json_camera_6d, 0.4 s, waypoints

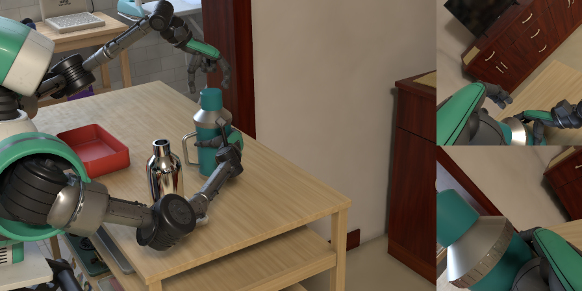R -12 -22 1739, -61 -9 79, 77 -32 55, 96, tips 15 -10 123, 20 107 124, 4 101 126, -13 101 122, -28 99 105. L -24 -156 1578, 6 91 42, -95 19 -26, 72, tips 15 -3 124, 24 -90 126, 6 -90 125, -10 -40 66, -21 -39 59. Base. Camera 834, -6 -90 -42
{"right": {"position": [-0.012, -0.022, 1.739], "rotation": [-0.200, -0.943, -0.265, 0.769, -0.318, 0.555], "gripper": 0.096, "thumb": [0.015, -0.010, 0.123], "index": [0.020, 0.107, 0.124], "middle": [0.004, 0.101, 0.126], "ring": [-0.013, 0.101, 0.122], "little": [-0.028, 0.099, 0.105]}, "left": {"position": [-0.024, -0.156, 1.578], "rotation": [0.317, 0.381, -0.868, -0.946, 0.186, -0.264], "gripper": 0.072, "thumb": [0.015, -0.003, 0.124], "index": [0.024, -0.090, 0.126], "middle": [0.006, -0.090, 0.125], "ring": [-0.010, -0.040, 0.066], "little": [-0.021, -0.039, 0.059]}, "base": [0.000, 0.000, 0.000]}

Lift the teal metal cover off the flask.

{"right": {"position": [-0.013, -0.014, 1.699], "rotation": [-0.192, -0.947, -0.257, 0.776, -0.307, 0.551], "gripper": 0.084, "thumb": [0.015, 0.023, 0.125], "index": [0.020, 0.083, 0.129], "middle": [0.004, 0.089, 0.126], "ring": [-0.013, 0.092, 0.123], "little": [-0.027, 0.100, 0.105]}, "left": {"position": [-0.024, -0.156, 1.577], "rotation": [0.328, 0.384, -0.863, -0.943, 0.184, -0.277], "gripper": 0.071, "thumb": [0.015, -0.004, 0.124], "index": [0.024, -0.090, 0.126], "middle": [0.006, -0.090, 0.125], "ring": [-0.010, -0.040, 0.065], "little": [-0.021, -0.039, 0.059]}, "base": [0.000, 0.000, 0.000]}
